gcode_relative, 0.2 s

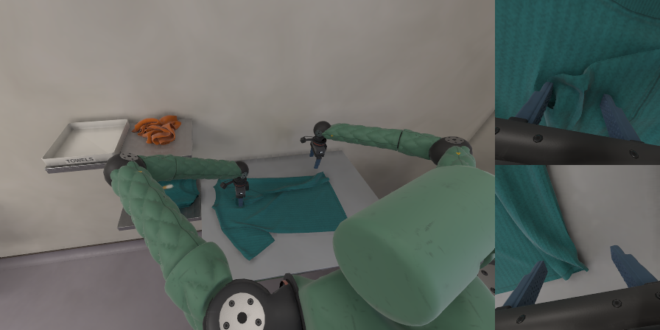R 898 -241 121, 1 -1 -100, 100 -6 1, 90. L 746 194 16, 0 0 -100, 100 1 0, 68. Base. Camera -29 252 966, 73 -9 -67, -11 -99 2

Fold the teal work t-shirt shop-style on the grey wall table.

T2 G91 G1 X-2.9 Y0.1 Z0.0 A0.0 B0.0 C0.0 S75.0
